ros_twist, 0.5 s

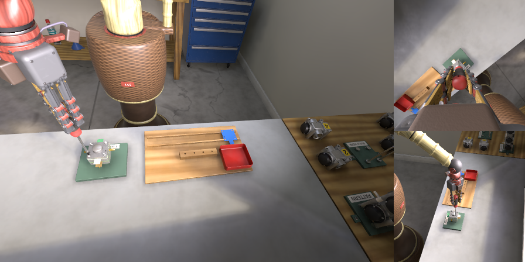R 637 -53 255, -1 -3 -100, -58 -82 3, 31. Camera 952 172 601, -61 17 -77, 12 98 13

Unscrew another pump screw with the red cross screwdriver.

twist: {linear: {x: -0.001, y: -0.004, z: 0.000}, angular: {x: 0.00, y: 0.00, z: -2.24}}
gripper: {position: 0.022}
